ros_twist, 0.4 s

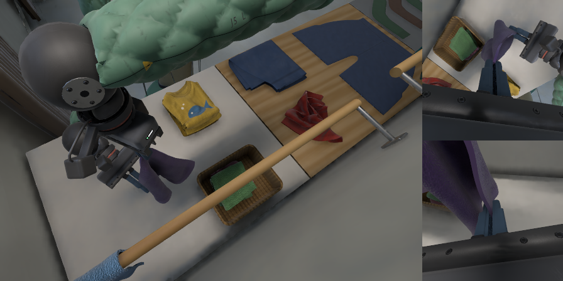R 892 16 185, 49 69 -54, 82 -58 0, 3. L 875 59 412, 6 12 -99, -46 -88 -14, 3. Base. Camera 1031 163 798, -42 6 -91, 4 100 5

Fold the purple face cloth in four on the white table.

right_twist: {linear: {x: 0.000, y: 0.000, z: 0.000}, angular: {x: 0.00, y: 0.00, z: 0.00}}
right_gripper: {position: 0.000}
left_twist: {linear: {x: 0.000, y: 0.000, z: 0.000}, angular: {x: 0.00, y: 0.00, z: 0.00}}
left_gripper: {position: 0.002}
cmd_vel: {linear: {x: 0.000, y: 0.000}, angular: {z: 0.000}}
